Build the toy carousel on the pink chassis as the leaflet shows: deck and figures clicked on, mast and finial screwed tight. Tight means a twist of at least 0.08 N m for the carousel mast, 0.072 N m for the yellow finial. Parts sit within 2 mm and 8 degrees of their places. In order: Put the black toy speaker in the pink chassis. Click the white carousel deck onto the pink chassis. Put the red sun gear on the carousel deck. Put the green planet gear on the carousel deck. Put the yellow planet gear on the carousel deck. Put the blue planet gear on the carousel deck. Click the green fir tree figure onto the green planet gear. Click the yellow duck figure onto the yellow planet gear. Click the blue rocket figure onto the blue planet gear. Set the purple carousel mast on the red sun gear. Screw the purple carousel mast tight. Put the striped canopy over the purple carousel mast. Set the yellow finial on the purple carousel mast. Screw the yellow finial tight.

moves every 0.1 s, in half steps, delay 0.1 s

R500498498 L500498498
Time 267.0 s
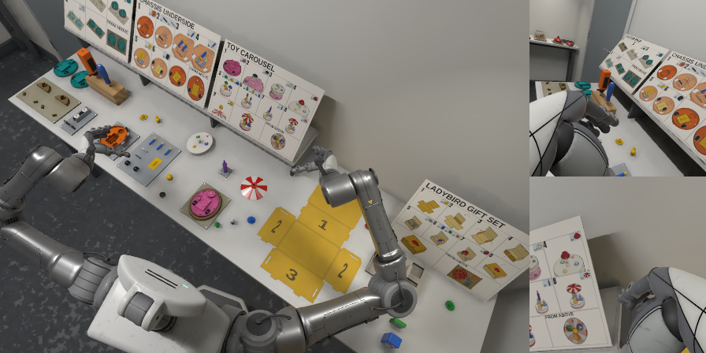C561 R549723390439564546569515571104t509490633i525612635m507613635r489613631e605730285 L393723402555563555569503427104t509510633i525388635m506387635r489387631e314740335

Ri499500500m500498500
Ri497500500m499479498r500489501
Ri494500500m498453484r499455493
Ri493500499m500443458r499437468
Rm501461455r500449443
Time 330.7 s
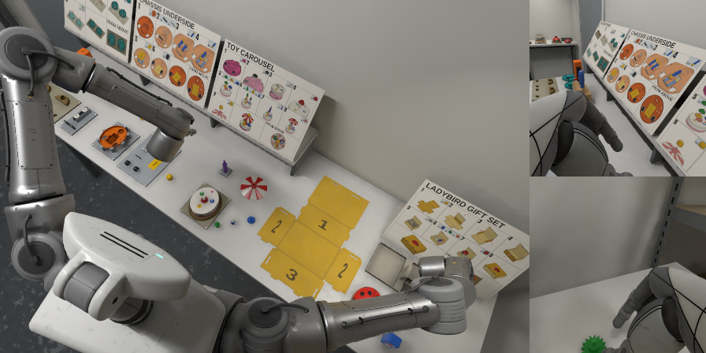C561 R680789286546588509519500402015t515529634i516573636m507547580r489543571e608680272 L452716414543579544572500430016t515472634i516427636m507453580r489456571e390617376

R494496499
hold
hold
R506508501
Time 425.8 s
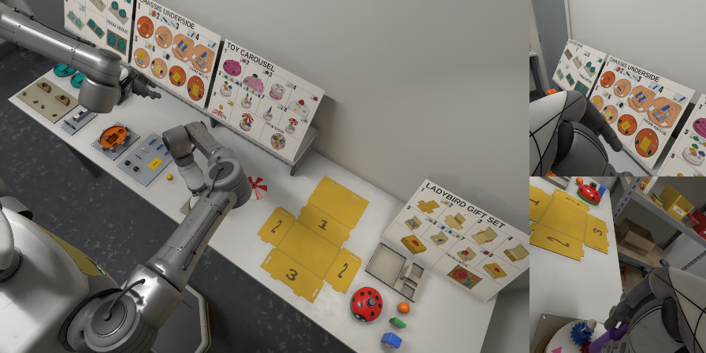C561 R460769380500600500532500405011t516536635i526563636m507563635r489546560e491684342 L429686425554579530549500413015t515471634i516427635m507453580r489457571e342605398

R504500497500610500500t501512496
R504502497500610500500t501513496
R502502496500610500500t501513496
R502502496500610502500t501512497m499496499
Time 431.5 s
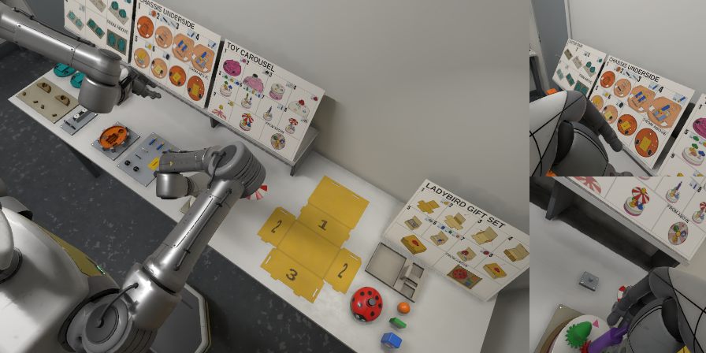C561 R460770380499600498565502576025t515530634i526571636m507571635r489543571e497657339 L430686425554579530549500413015t515471634i516427635m507453580r489457571e342605398

R502496496502388502500e539456463
R502498496502390502500e546472457
R500498496502420502500e543494463
R502498496502464502500
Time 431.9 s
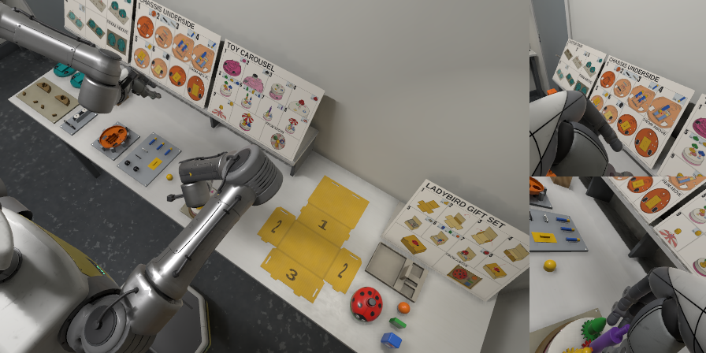C561 R460770380500600499486501599025t515530634i526571636m507571635r489543571e508648330 L430686425554579530549500413015t515471634i516427635m507453580r489457571e342605398

R502496498
hold
hold
hold
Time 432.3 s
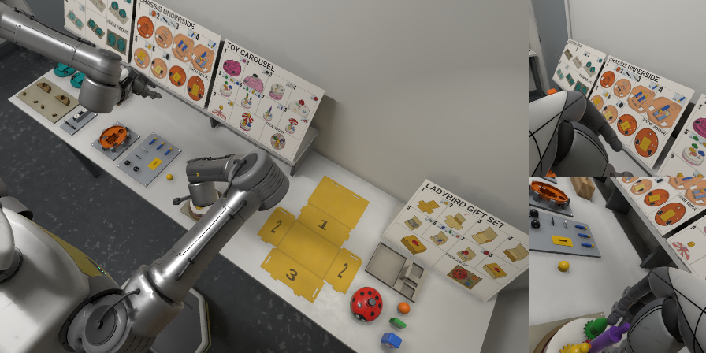C561 R460769380499600499483501598025t515530634i526571636m507571635r489543571e509648329 L430686425554579530549500413015t515471634i516427635m507453580r489457571e342605398

R500500500
hold
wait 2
Rt501503500i500497500m500497500
Rt501506500i500494500m500495500
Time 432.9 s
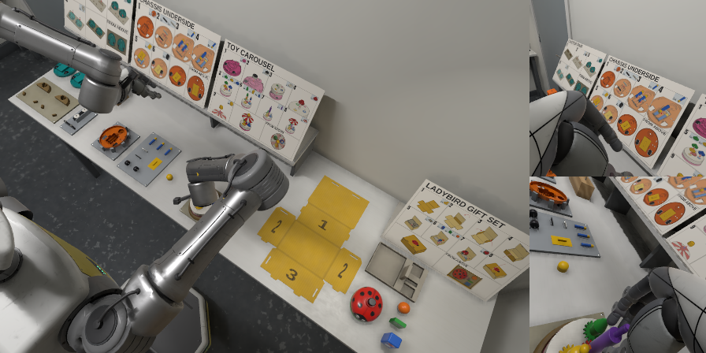C561 R460770380499600499483501599023t515531634i526570636m507570635r489543571e509649329 L430686425554579530549500413015t515471634i516427635m507453580r489457571e342605398

Ri500494500m500495500
Rt501505500i500494500m500495500
Rt500501500i500498500m500495500
Rm500495500
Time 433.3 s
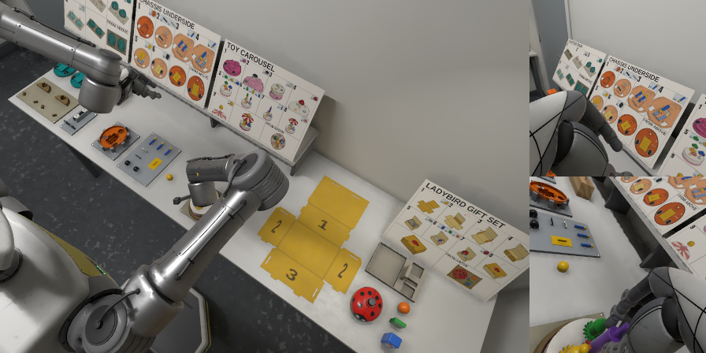C561 R460770380499600499483501599014t516535635i526565636m507564636r489543571e509649329 L430686425554579530549500413015t515471634i516427635m507453580r489457571e342605398

Rt500503499i499496499m500499499
Rt501508498i499494499m500498499r500500499
Rt501511497i499493498m500497498r500500497
Rt501510497i499494498
Rt501510497r500500497
R498500498t501510497i499494498m499496498r500500497
R498502498500512500500t501510497r500500497e515526492
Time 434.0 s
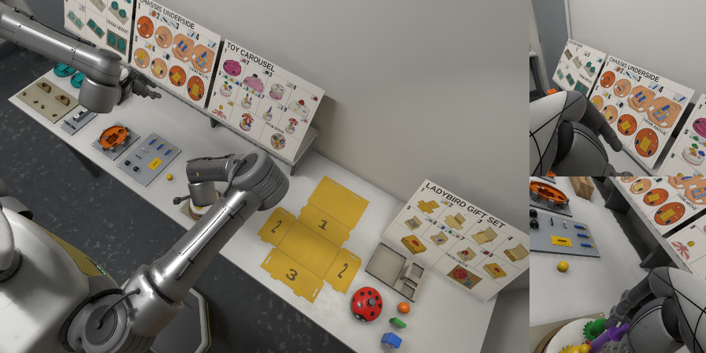C561 R460770380499600499483501599011t516536634i526564636m507563635r489543568e509649329 L430686425554579530549500413015t515471634i516427635m507453580r489457571e342605398

R498502498500554500500
R502500498500592500500t501511497i499493498r500501497
R500500498498610500500t501512497e469552536
R498502498498614500500t501513497i498492498r500501497e445544552
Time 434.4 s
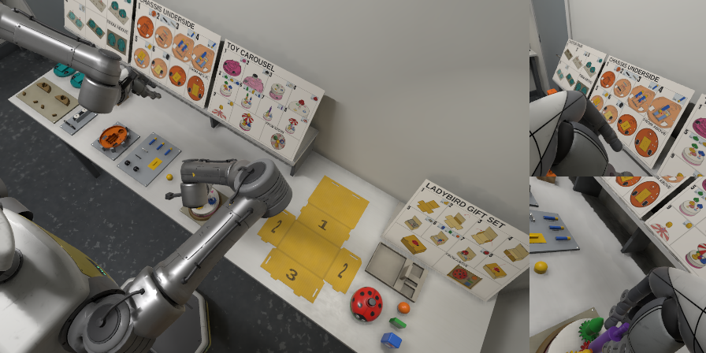C561 R460770380498600499527501596011t516536634i527564636m506562635r489544564e509659330 L430685425554579531549500413015t515471634i516427635m507453580r489457571e342605398

R498502500498616498500t501513496
R500502498499616496500t501513496r500501498
R500502498496616498500t501513496
R500502498496614498500t501513496i498493497r500502499
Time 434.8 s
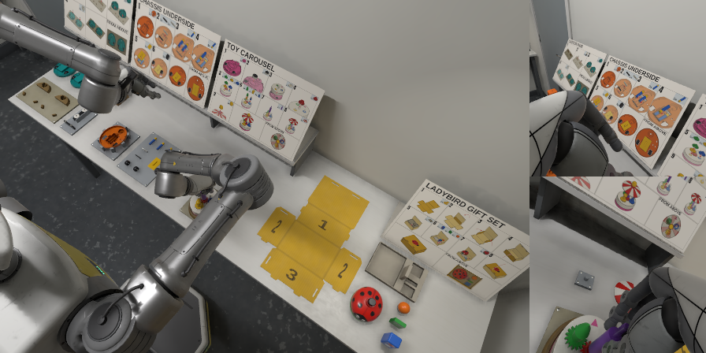C561 R460770380498600500584502555010t516536634i526563636m506561634r489545561e502667337 L429686425554579530549500413015t515471634i516427635m507453580r489457571e342605398

R500502498498614498500t501513496
R500502496498614498500t501513496
R500502496498616498500t501513496e470550510
R502502496496616500500t501513496e475530509
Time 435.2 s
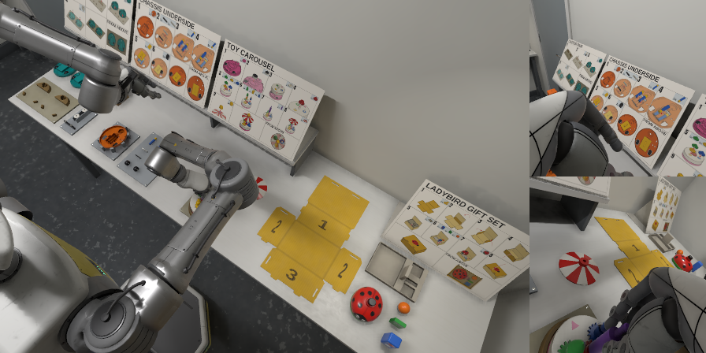C561 R460770380498600500594502467010t516536634i526564636m506561634r489547560e493681341 L429686425554579530549500413015t515471634i516427635m507453580r489457571e342605398

R502502498498614500500t501513496
R502502498498614500500t500513496
R502502496498614500500t500513496
R502502496498614500500t500513496
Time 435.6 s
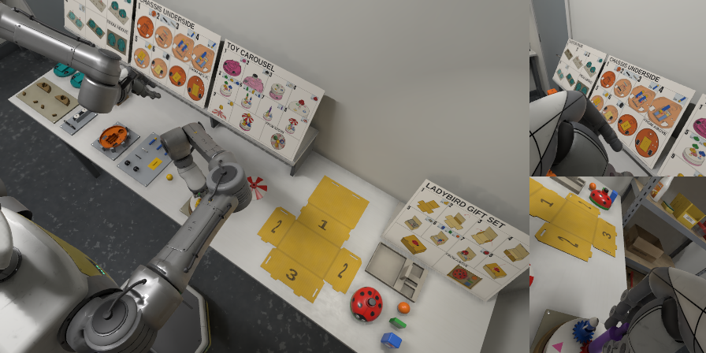C561 R460770380498600499540500408010t516536634i526564636m506561634r489547560e493689340 L429686425554579530549500413015t515471634i516427635m507453580r489457571e342605398

R502502496498616500500t500513496
R502502496500616500500t500513496i498492497
R502502496500616500500t500513496
R500502496498614500500t500513496
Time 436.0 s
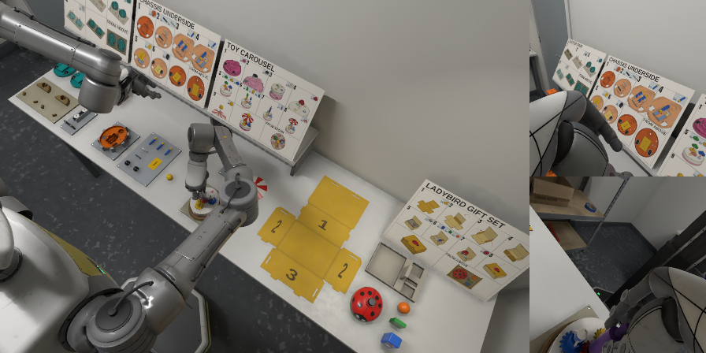C561 R460770380499600500460499408010t516536634i526564636m506561634r489547560e502697331 L430686425554579530549500413015t515471634i516427635m507453580r489457571e342605398

R500502496498616502500t500513497m501498500
R502502496500616502500t500513497
R503500494500616500500t500513496
R503500494500616500500t500513496m500497499
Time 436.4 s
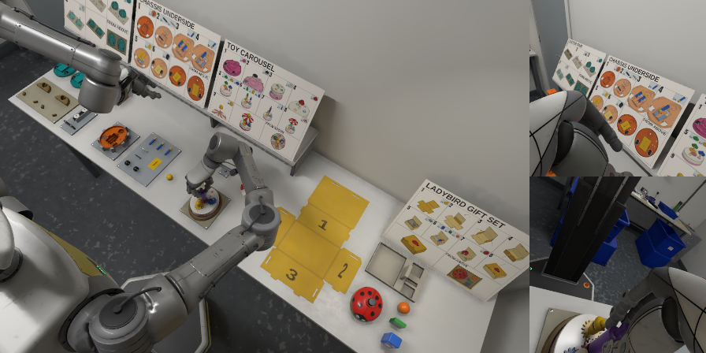C561 R460770380500600499406499467010t516537635i526564636m507562635r489547560e517702315 L430686425554579530549500413015t515471634i516427635m507453580r489457571e342605398

R502502496500616502500t500512496e557512410
R500502496500610502500t500512496
R499500496500598502500t499512496
R499500496502588500500t499512496
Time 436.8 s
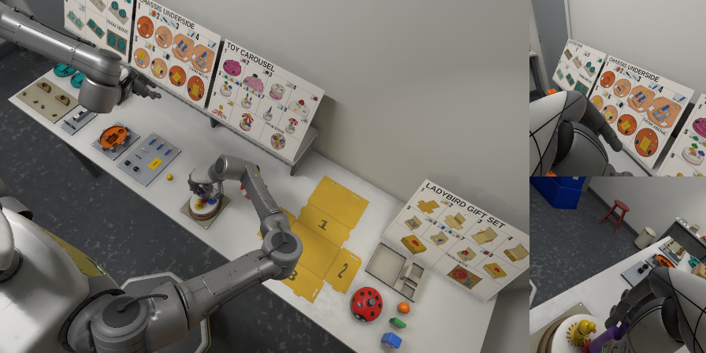C561 R460770380500600499410500544010t516537634i526564636m507562635r489547560e527700301 L430686425554579530549500413015t515471634i516427635m507453580r489457571e342605398

R498500498502568502500t499512496
R498500498502538502500t499512497
Rt499512497
Rt499512497
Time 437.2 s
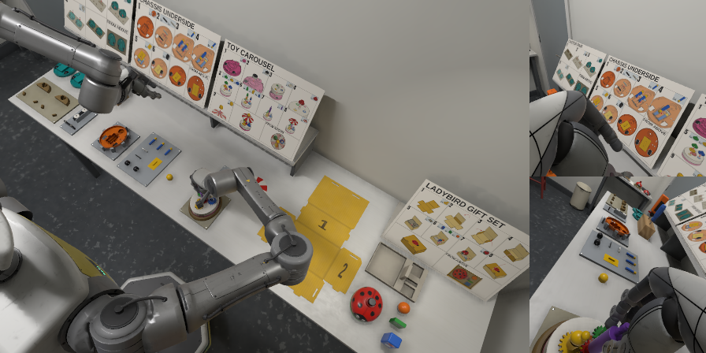C561 R460770380499600499434499575010t516537634i526564636m507562635r489547560e530694299 L430686425554579530549500413015t515471634i516427635m507453580r489457571e342605398

Rt499512496
Rt499507498i499495499m500498499
Rt500501500i500499500m500499500
Rt500499500i500501500m500501500
hold
Rt500499500i500501500m500502500
Ri500501500
Rt499496499i500505499m500505500
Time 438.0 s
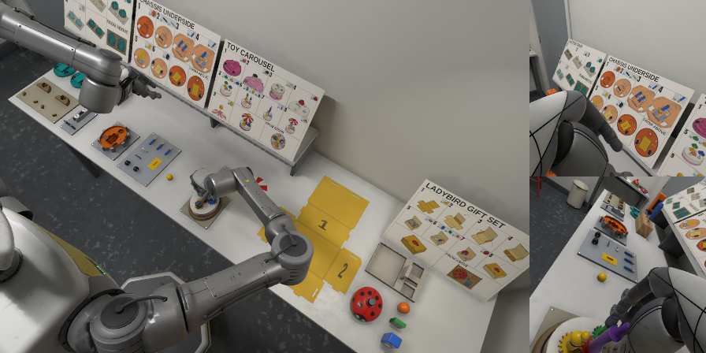C561 R460770380499600500434499575014t516535635i526566636m507564635r489547560e530694299 L430686425554579530549500413015t515471634i516427635m507453580r489457571e342605398

Rt499495499i499506499m500509500r500498505
Rt499497500i499503500m500507500r500497507
Rm500503500r500497507
Ri500499500r500499505
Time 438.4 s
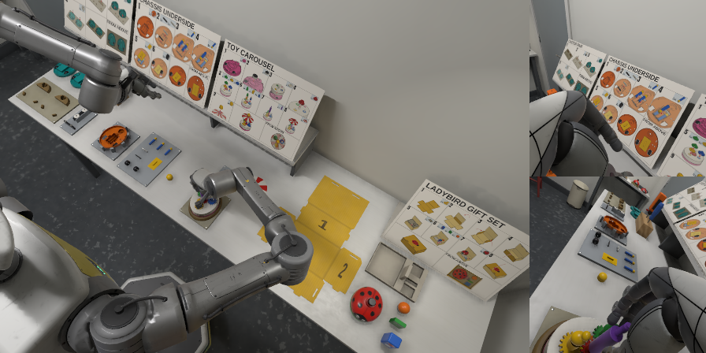C561 R460770380499600500434499575025t515530634i525571636m507572635r489544566e530694300 L430686425554579530549500413015t515471634i516427635m507453580r489457571e342605398

R498496498m500499500r500500504
R498496498500484500500
R498496498500454500500
R500498498500430500500
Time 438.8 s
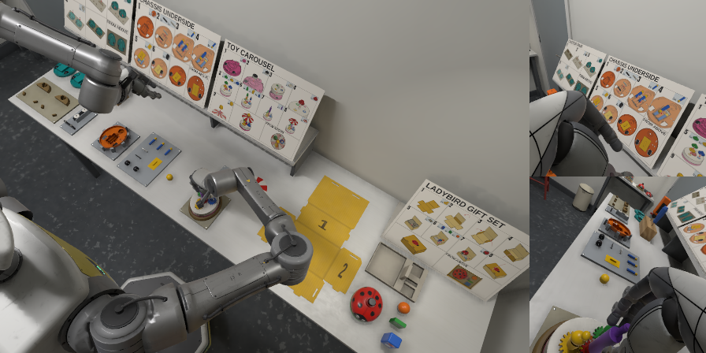C561 R460770380499600499428500570024t515531635i525570635m507571635r489544571e530694300 L430686425554579530549500413015t515471634i516427635m507453580r489457571e342605398

R498500498502412500500
R498500498502400502500
R498500498502392502500
R498496500502390500500
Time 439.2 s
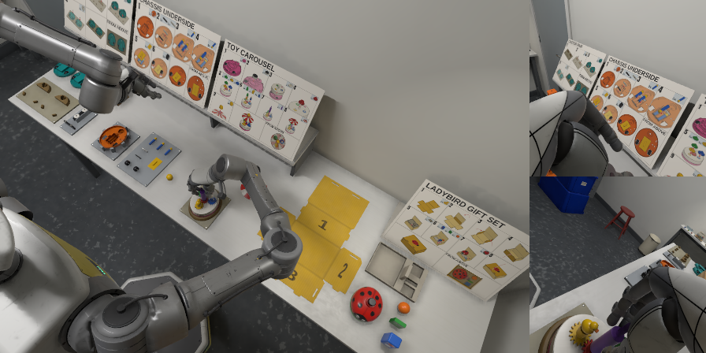C561 R460770380498600500400498502024t515531635i525570635m507571635r489544571e521703308 L430686425554579531549500413015t515471634i516427635m507453580r489457571e342605398

R496498498500388498500
R496498498500390498500
R498498498500390498500
R500496498500390496500
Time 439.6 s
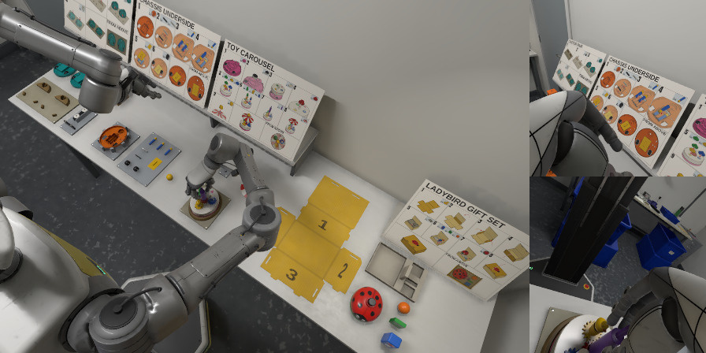C561 R460770380497600500422498438024t515531635i525570635m507571635r489544571e511701322 L430686425554579530549500413015t515471634i516427635m507453580r489457571e342605398

R500496498502388496500
R500498498502388496500
R500498498500390496500
R500498498502390496500e452450542
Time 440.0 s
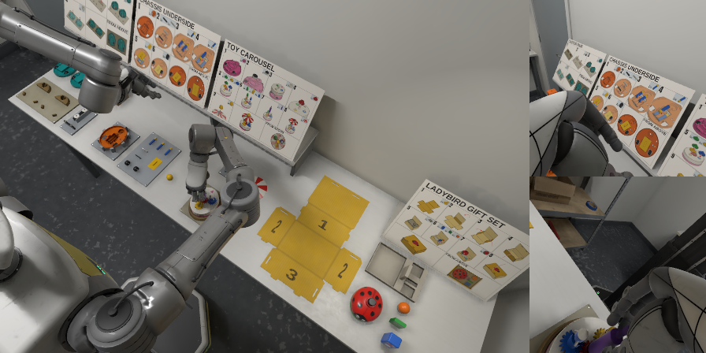C561 R460770380497600500499500400024t515531635i525570635m507571635r489544571e496692337 L430686425554579530549500413015t515471634i516427635m507453580r489457571e342605398

R502498496502390496500
R504496497502388496500e472440527
R502496498502388496500
R502496498502390498500
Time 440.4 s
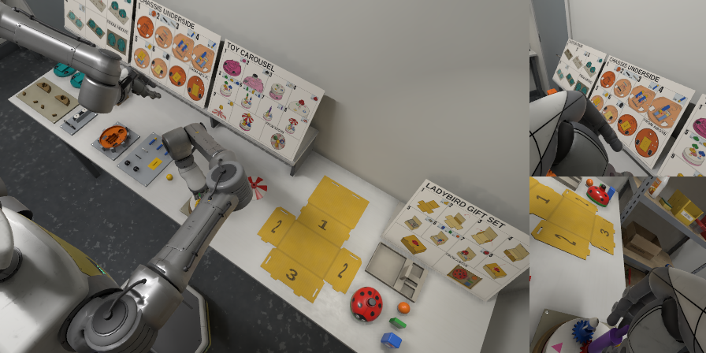C561 R460770380498600499564501423024t515531635i525570635m507571635r489544571e491683342 L430686425554579530549500413015t515471634i516427635m507453580r489457571e342605398

R502498498502390498500
R502498498502390498500
R502498498502390500500e521454491
R500496498502392500500
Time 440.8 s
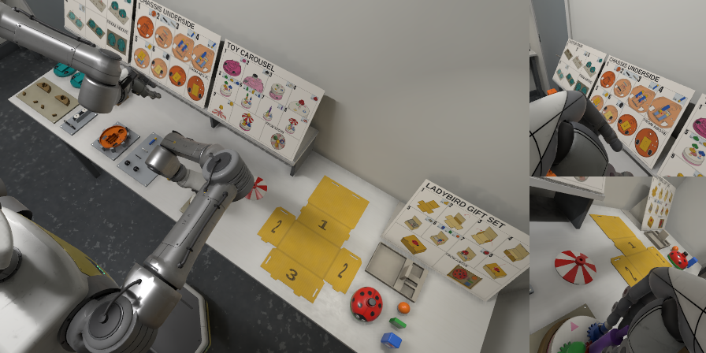C561 R460770380498600499600502502024t515531635i525570635m507571635r489544571e492669343 L429686425554579530549500413015t515471634i516427635m507453580r489457571e342605398

R500496496504392500500
R500496496504392500500
R500498496502392502500
R500498498502392502500
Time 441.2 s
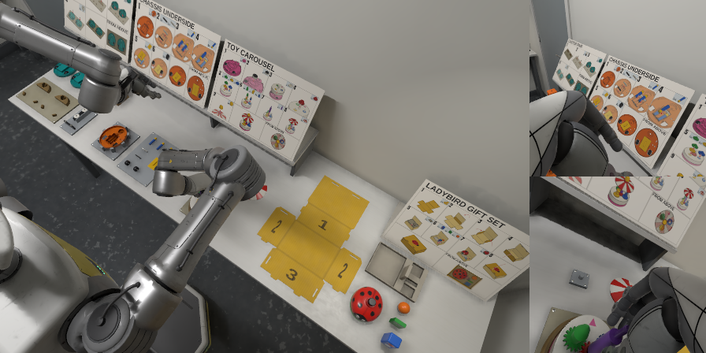C561 R460770380499600499569502572024t515531635i525570635m507571635r489544571e499659338 L430686425554579530549500413015t515471634i516427635m507453580r489457571e342605398

R500496498502392502500
R500496498504390502500
R500496498504390502500e537466462
R502498496502392502500e534482466
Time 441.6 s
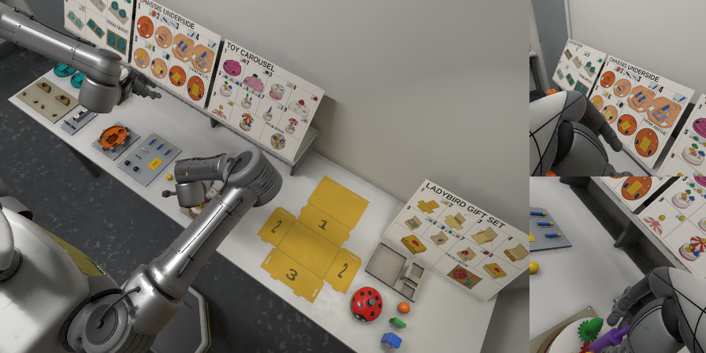C561 R460770380499600499506501600024t515531635i525570635m507571635r489544571e506652332 L430686425554579530549500413015t515471634i516427635m507453580r489457571e342605398

R502496496502424502500e525490475
R502496498501466504500
R502498500
hold
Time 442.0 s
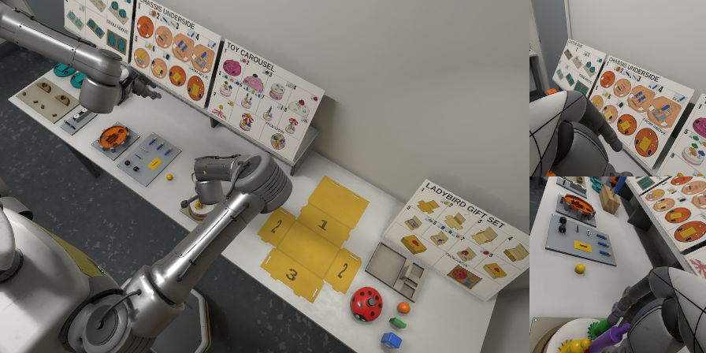C561 R460770380499600500462500593024t515531635i525570635m507571635r489544571e510649327 L430686425554579530549500413015t515471634i516427635m507453580r489457571e342605398

Rt500502500
Rt501505500i500496500m500496500
Rt501506500i500495500
Rt501506500i500495500m500495500
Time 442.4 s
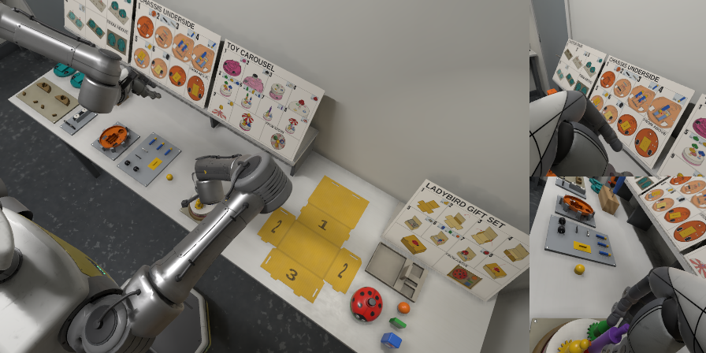C561 R460770380498600499463500593019t516534635i525568635m507569635r489544571e510649327 L430686425554579530549500413015t515471634i516427635m507453580r489457571e342605398

Rt501505500i500495500m500495500
Rt500500499i500499500m500495500
Rt500500499i500500499m500495500
Rt501506498i500497499m500499499
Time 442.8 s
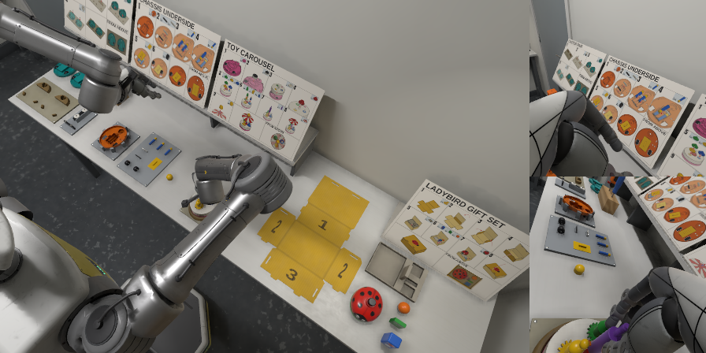C561 R460770380498600499463500593014t516535635i526566636m507564636r489544571e511649327 L430686425554579530549500413015t515471634i516427635m507453580r489457571e342605398

Rt501512498i499495499m500499499r500500498
Rt501513497i499494499m500498498r500500497
Rt501511497r500500497
R498500498t501510497m500496498r500500497
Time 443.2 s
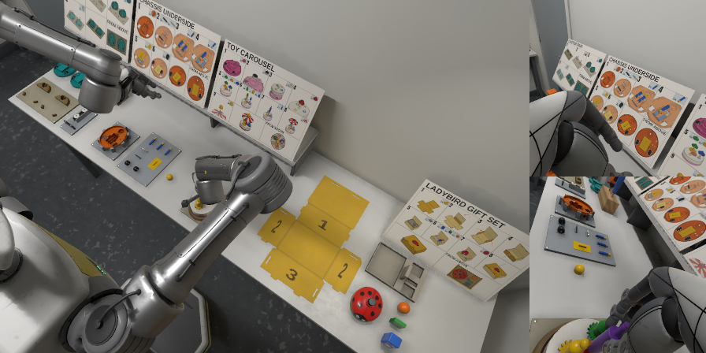C561 R460770380498600499463500593011t516538635i526566636m507564635r489544568e511649327 L430686425554579530549500413015t515471634i516427635m507453580r489457571e342605398

R498502498500502500500t501510497r500500497e504510499
R498502500500532500500t501510497i499493498r500500497e526542485
R500502500498574500500t501511497r500501497
R500502498498602500500t501513496r500501497
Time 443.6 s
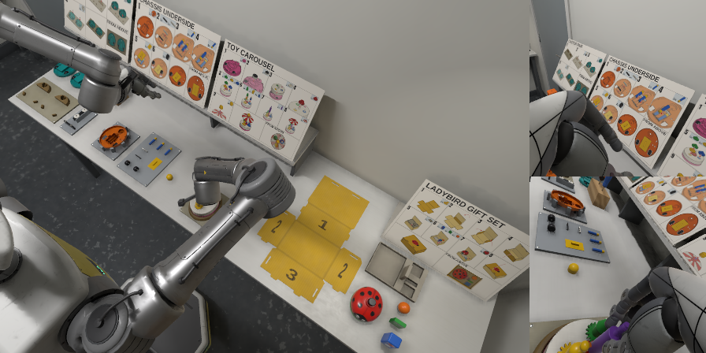C561 R460770380498600499486501599011t516537635i526565636m507563635r489544564e515656325 L430685425554579530549500413015t515471634i516427635m507453580r489457571e342605398

R500502496498610498500t501514496i498493498m499496499r500501497e487572521
R500502498498612498500t501514496r500501497e456554547
R498502500498610498500t501514496
R500502502499610496500t501514496m500498499r500501499
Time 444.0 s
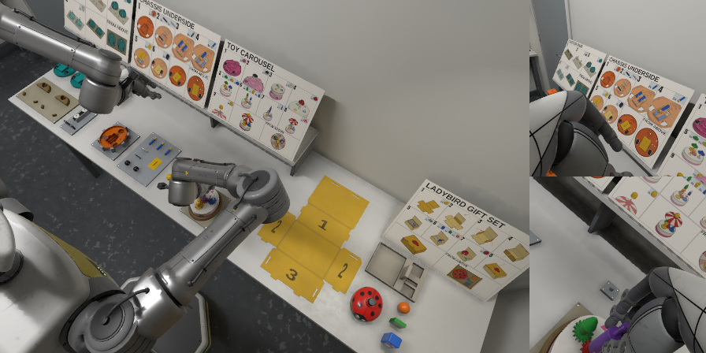C561 R460770380497600499560503580010t516537635i526565636m506562635r489546561e510668331 L429685425554579531549500413015t515471634i516427635m507453580r489457571e342605398

R500504498499612496500t501513496
R502504498498612498500t501514496
R502504498498610498500t501514496
R502504498496612498500t501514496e453550524
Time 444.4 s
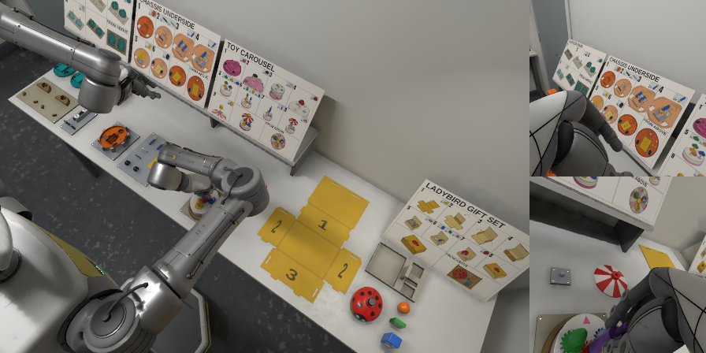C561 R460770380497600500597503523010t516537635i526564636m506562635r489546560e502677336 L429686425554579530549500413015t515471634i516427635m507453580r489457571e342605398

R500504498496612498500t501514496e450518528
R502502498498610498500t501514496e452502528
R502502498498610498500t501514496e466504518
R504502499498612500500t501514496
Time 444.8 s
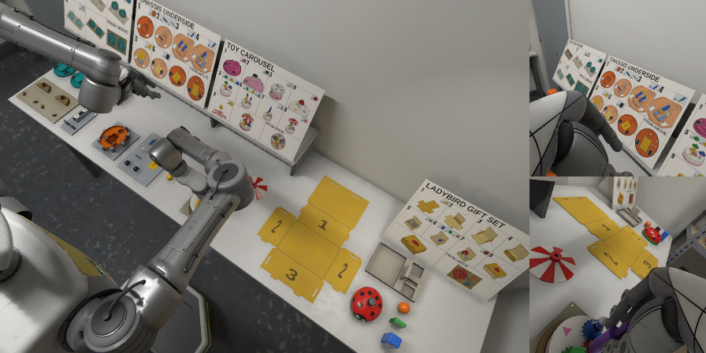C561 R459770380498600500579501439010t516537635i526565636m506562635r489546560e491682342 L429686425554579530549500413015t515471634i516427635m507453580r489457571e342605398

R504502499498612500500t501514496
R504504497498610500500t501513496
R502504496498610500500t501513496
R502504496498612500500t501513496
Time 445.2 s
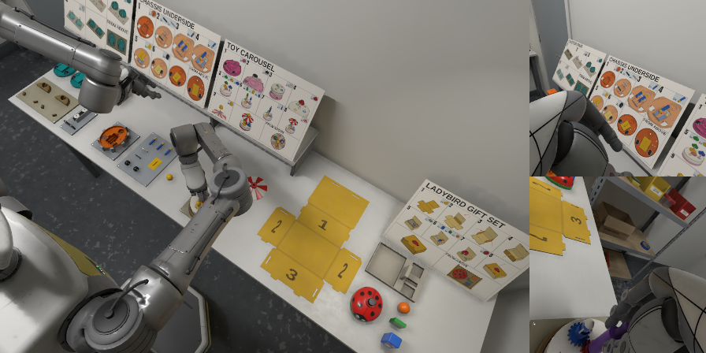C561 R460770380499600499522500402010t516537635i526565636m506562635r489546560e492688341 L430686425554579530549500413015t515471634i516427635m507453580r489457571e343605398

R502504496498612500500t501513496
R503502494500612500500t501513496
R503502494500612500500t501513496
R503502494500612502500t500513496
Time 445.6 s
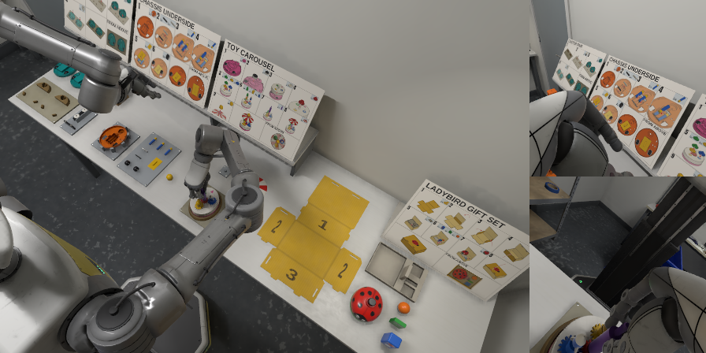C561 R459770380499600499437499422010t516537635i526565636m506562635r489546560e505698329 L430686425554579530549500413015t515471634i516427635m507453580r489457571e342605398

R503502494500612502500t500513496
R503502494500612502500t500513496
R502502496498612502500t500513496
R500502496500612502500t500513496
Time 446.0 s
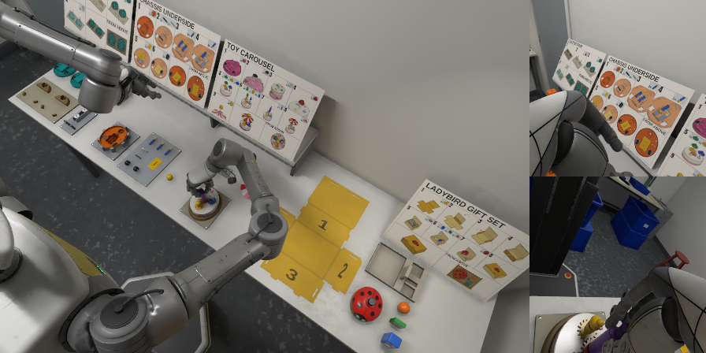C561 R460770380500600499400499490010t516537635i526565636m506562635r489546560e519702312 L430686425554579530549500413015t515471634i516427635m507453580r489457571e342605398

R500502496500610500500t500513496
R500502496500602502500t500513496
R500502498502590502500t500513496
R498502498502580500500t500513496i499492497e522456487
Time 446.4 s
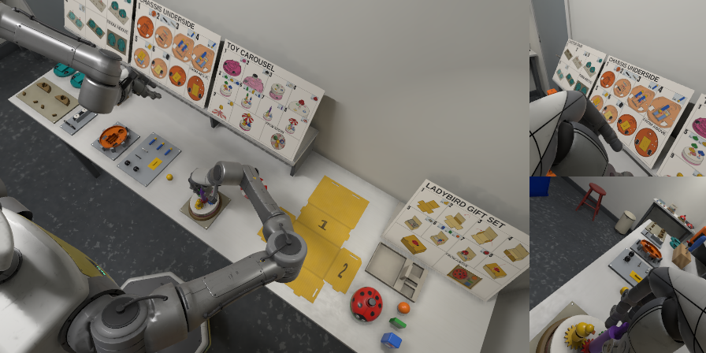C561 R460771380499600499419500558010t516537635i526565636m506562635r489546560e528697301 L430686425554579530549500413015t515471634i516427635m507453580r489457571e342605398

R498500498502552500500t500513496
R498500498t500513496
Rt500513496
Rt500513496
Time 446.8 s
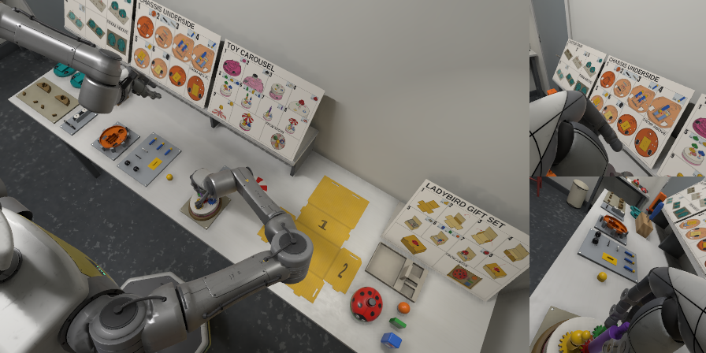C561 R460771380499600500434499575010t516537635i527565636m506562635r489546560e530692300 L430686425554579530549500413015t515471634i516427635m507453580r489457571e342605398

Rt500510497i498494498m500498499
R498500498500500500500t500504499i499498499m500499500
Rt500499500i501500500m500501500
Ri501500500
Rt500499500i500501500m500501500
Rm500501500
Rt500498500i499503500m500503500
Rt499494499i500506500m500508500r500499503
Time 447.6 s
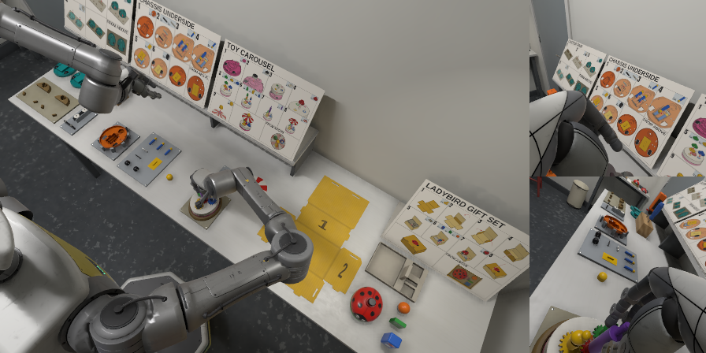C561 R460771380499600499434499575015t516535635i527567636m506565635r489546560e530693300 L430686425554579530549500413015t515471634i516427635m507453580r489457571e342605398

Ri499504500m500507500r500499506
Rt500497500m500503501r500499506
Rr500499506
R498498498i500499500r500499505
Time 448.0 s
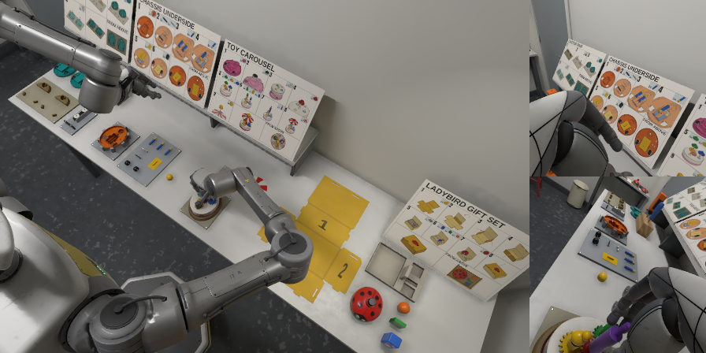C561 R460771380499600499434499575025t515530634i526571636m506571636r489545567e530693300 L430686425554579530549500413015t515471634i516427635m507453580r489457571e342605398

R498496498500496500500
R498498498500472500500m501500500r500499502
R498498498500442500500e484552500
R498498498502420502500
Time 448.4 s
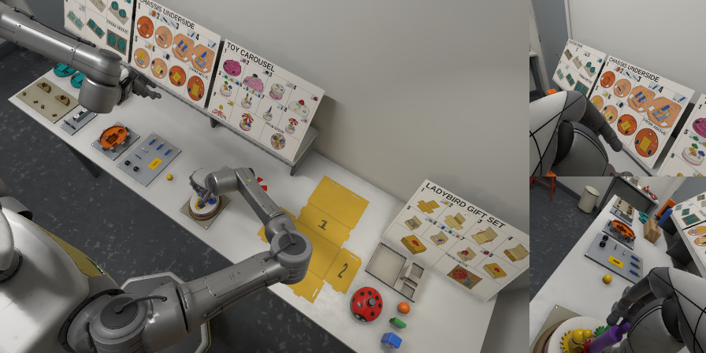C561 R460771380499600499425500566024t515530635i526570636m507570636r489543571e529694300 L430686425554579530549500413015t515471634i516427635m507453580r489457571e342605398

R498500498502406502500
R498498498502398500500
R496498500502394500500
R498498500500392500500
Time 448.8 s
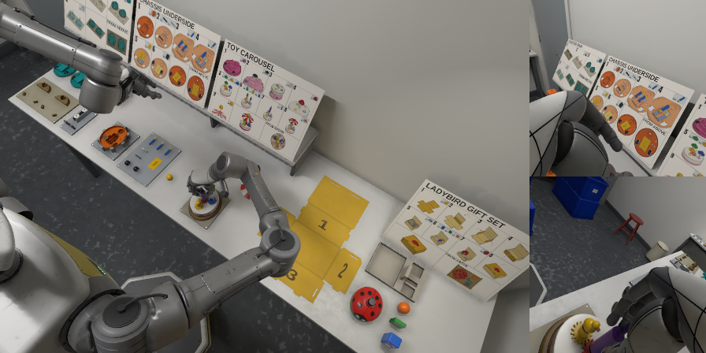C561 R460771380498600500400498494024t515530635i526570636m507570636r489543571e520703310 L430686425554579531549500413015t515471634i516427635m507453580r489457571e342605398

R498498498500390498500
R498496498500392498500
R498496498500392498500
R498496498500392498500
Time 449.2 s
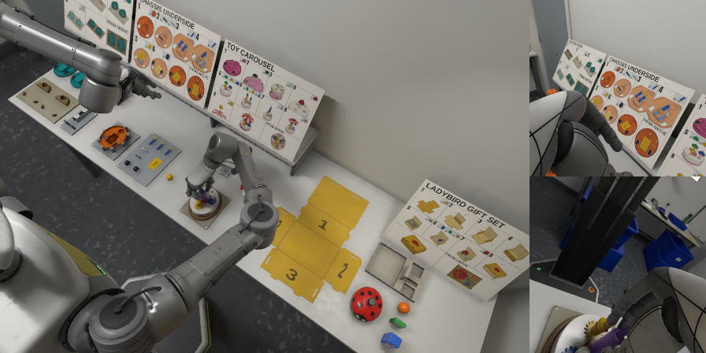C561 R460771380497600500426498433024t515530635i526570636m507570636r489543571e510701323 L430686425554579530549500413015t515471634i516427635m507453580r489457571e342605398

R500498498502392496500
R500498498502392496500
R502496498502392496500
R502496498502390496500
